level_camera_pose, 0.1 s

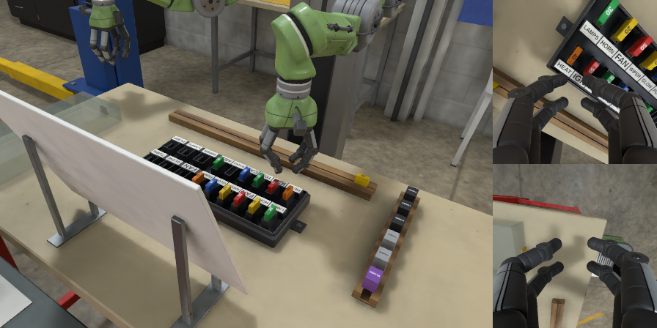R -382 413 1081, 0 100 0, 39 0 92, 32, tips 18 -24 146, 18 24 146, -18 24 146, -18 -24 146. L 96 434 599, 2 100 -2, -100 1 -6, 18, tips 18 17 146, 18 -17 146, -18 -16 147, -18 17 147. Base. Camera 530, 2 59 80, 100 -4 0
R404603520500600500539500592032t500500500i500500500m500500500r500500500 L524608400502600498400501494018t500500500i500500500m500500500r500500500 B500500500

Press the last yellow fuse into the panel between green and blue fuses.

R404603520500600500539500592033 L539609404502600500408502460018
